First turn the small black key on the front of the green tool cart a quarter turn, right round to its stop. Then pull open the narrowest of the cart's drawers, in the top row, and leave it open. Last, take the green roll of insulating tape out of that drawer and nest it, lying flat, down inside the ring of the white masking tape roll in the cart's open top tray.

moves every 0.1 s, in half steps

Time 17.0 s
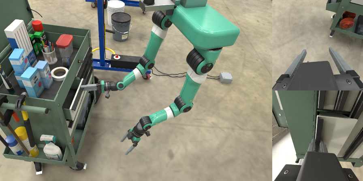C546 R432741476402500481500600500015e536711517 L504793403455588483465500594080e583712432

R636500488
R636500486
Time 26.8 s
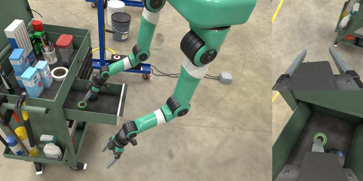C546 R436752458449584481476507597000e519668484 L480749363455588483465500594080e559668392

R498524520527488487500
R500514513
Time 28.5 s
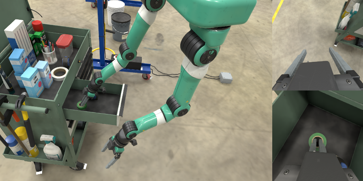C546 R431763459453587487473500596009e501664478 L480749363455588483465500594080e559668392

R517476505
R523462507
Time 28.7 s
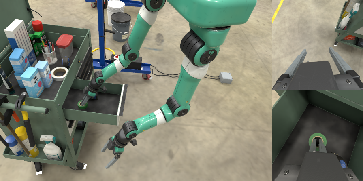C546 R433761459454588487473500596009e504665479 L480749362455588483465500594080e559668392

R524458505
R516468503
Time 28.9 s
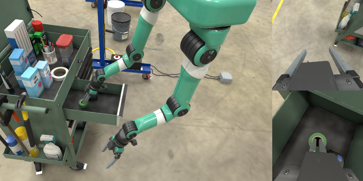C546 R435757460454588487473500596009e510667481 L480749363455588483465500594080e559668392

hold
hold
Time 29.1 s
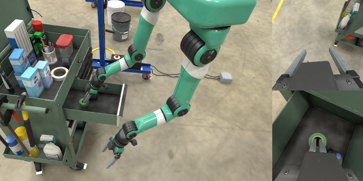C546 R436756460454588487473500596009e513667482 L480749362455588483465500594080e559668392

hold
hold
R493470508496504511500
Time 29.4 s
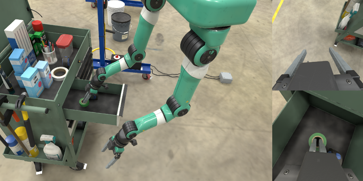C546 R436756460453588487473500596009e513667482 L480749362455588483465500594080e559668392

R489436515492506525500
R486398525491508535500
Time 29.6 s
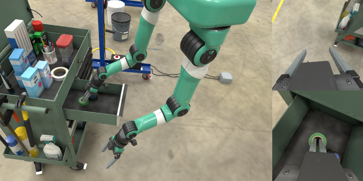C546 R435752461449585486474500597009e517668483 L480749362455588483466500594080e559668392

R485376527490510539500
R483362528492510539500
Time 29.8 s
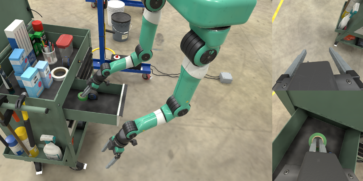C546 R434742463440578485476500597009e525668485 L480749363455588484466500594080e559668392

R482358530493512537500
R477358535494512534500
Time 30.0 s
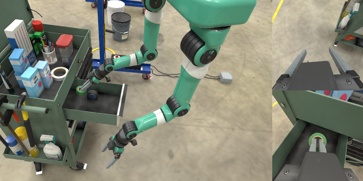C546 R432730465431571486480500598009e532668487 L480749362455588484466500594080e559668392

R470360537495512530500
R457366543496514526500
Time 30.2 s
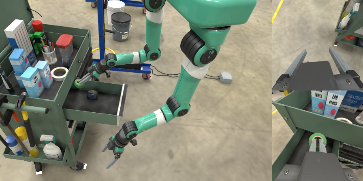C546 R430718468425565487483500599009e536667487 L480749363455588484466500594080e559668392

R443376547497516522500
R422396555497518516500
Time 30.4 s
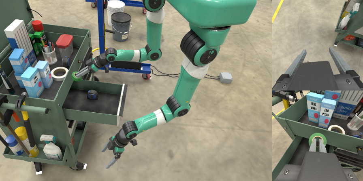C546 R426708472420559490487500599009e536667487 L480749363455588483466500594080e559668392

R403420562498518512500
R389452568501518504500
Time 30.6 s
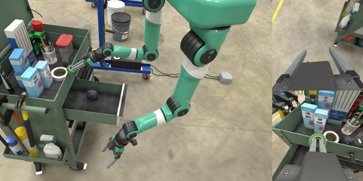C546 R418700477418556493492500600009e530668486 L480749362455588483466500594080e559668392

R384480571501518498500
R383506573500520492500
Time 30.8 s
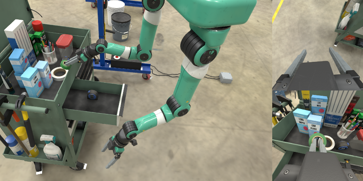C546 R409697483417556498497500600009e520668485 L480749362455588483466500594080e559668392

R389526574500520485500
R405538571501518484500
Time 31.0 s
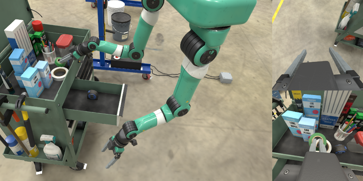C546 R399699489419559502503500600009e510667486 L480749362455588483466500594080e559668392

R425540560500514481500
R456530541
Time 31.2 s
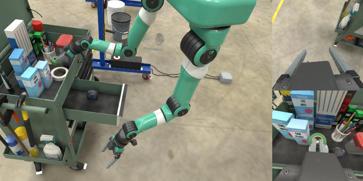C546 R391702495422563506507500600009e500664487 L480749363455588483466500594080e559668392

R480516519500504492500
R496506505
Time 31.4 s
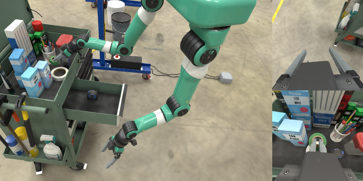C546 R389704497424565507509500600009e496663488 L480749363455588483465500594080e559668392

hold
R500500500
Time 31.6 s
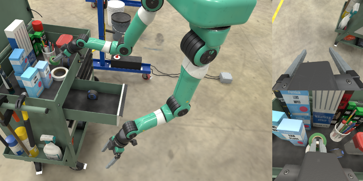C546 R389704497425566507509500600009e496663488 L480749363455588483465500594080e559668392

R500506500499500497500
R504532499498500487500
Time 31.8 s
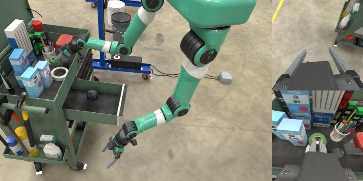C546 R389705497425566507509500600009e496663488 L480749362455588483465500594080e559668392

R510560501497500476500
R515588500498500466500
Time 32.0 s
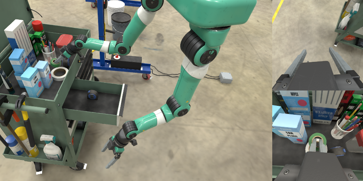C546 R390710497431572506509500600009e494662488 L480749362455588483465500594080e559668392

R516596501497500463500
R515588500498500466500
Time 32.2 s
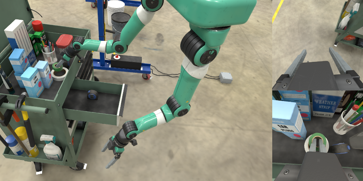C546 R391719497439579506509500600009e490660488 L480749362455588483465500594080e559668392

R510572501496500472500
R506558500498500479500
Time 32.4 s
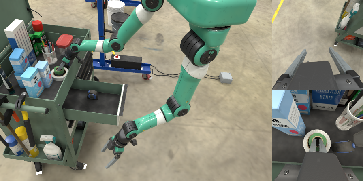C546 R392725498445583505509500600009e485657489 L480749362455588483465500594080e559668392

R504548499498500485500
R503540499
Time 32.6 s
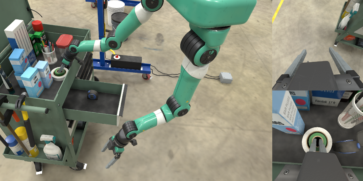C546 R392729497449586505509500600009e481655489 L480749362455588483465500594080e559668392

R500534500499500496500
R500522500
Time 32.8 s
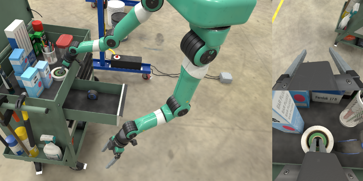C546 R392732497450586505509500600009e479653489 L480749362455588483465500594080e559668392

R500510500501500498500
hold
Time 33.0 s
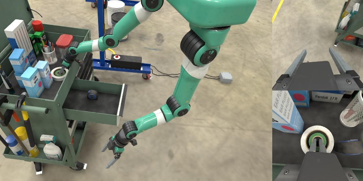C546 R392732497450586505509500600009e478652490 L480749363455588483465500594080e559668392

R502502501501500498495
R502502501500500500495
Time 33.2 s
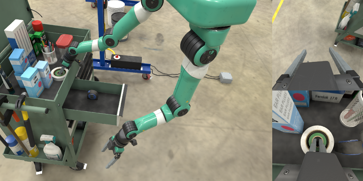C546 R392732497450587505509500600008e477652489 L480749363455588483465500594080e559668392

R502502501500500500495
hold
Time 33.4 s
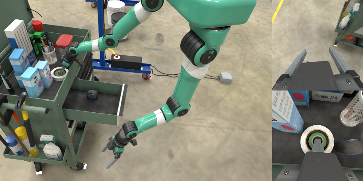C546 R392733498450587505509500600000e477652490 L480749362455588483465500594080e559668392

R500496500
R504480499499500502500
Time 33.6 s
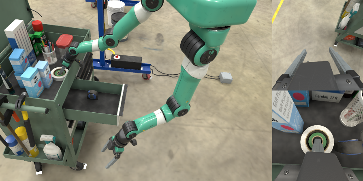C546 R392732498450587505509500600000e478652489 L480749362455588483465500594080e559668392

R509458499500500506500
R503432499502500520500
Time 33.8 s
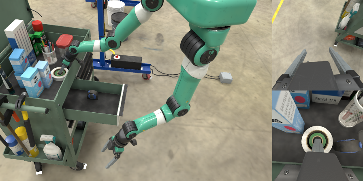C546 R393728497448586505509500600000e481654489 L480749363455588483465500594080e559668392

R491414501503500530540
R481398500503500539540
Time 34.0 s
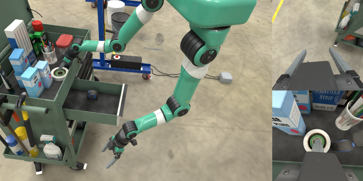C546 R392721497441580506509500600005e487658489 L480749362455588483465500594080e559668392

R480388502503500543540
R499386502503500543540
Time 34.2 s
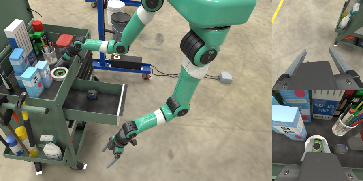C546 R390711498432573506509500600034e492661488 L480749363455588483465500594080e559668392

R524392503504500541540
R547404504503500537539
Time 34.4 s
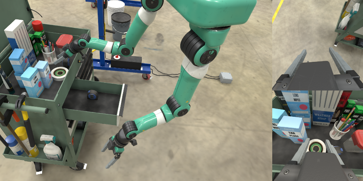C546 R393702498424564507509500600063e499664488 L480749362455588483465500594080e559668392

R557422505503500530500
R543448503
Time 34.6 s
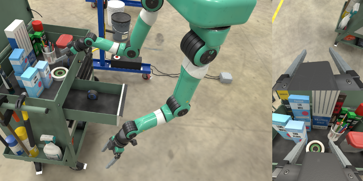C546 R398696498419558508509500600080e507666487 L480749362455588483465500594080e559668392

hold
hold
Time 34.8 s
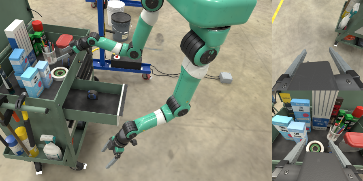C546 R399694498417556508509500600080e510667487 L480749362455588483465500594080e559668392

R500498500499500502500
R502500501
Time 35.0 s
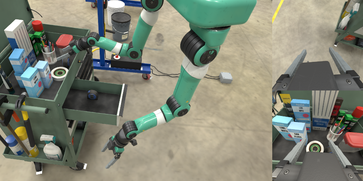C546 R399694498417556508509500600080e511667487 L480749362455588483465500594080e559668392

hold
hold
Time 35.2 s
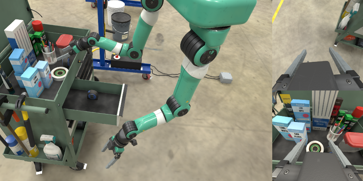C546 R400694498417555508509500600080e511667487 L480749362455588483465500594080e559668392

hold
hold
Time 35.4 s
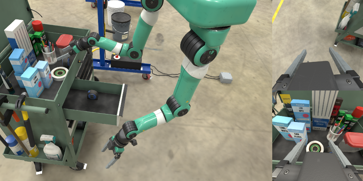C546 R400694498417555508509500600080e511667487 L480749362455588483465500594080e559668392

hold
hold
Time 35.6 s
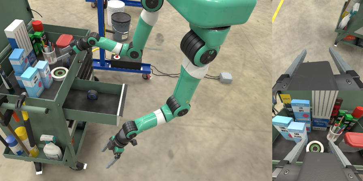C546 R400694498417555508509500600080e511667487 L480749362455588483465500594080e559668392

hold
hold
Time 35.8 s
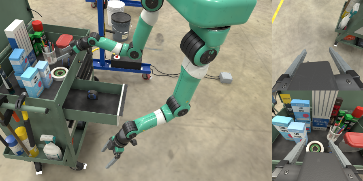C546 R400694498417555508509500600080e511667487 L480749362455588483465500594080e559668392

done
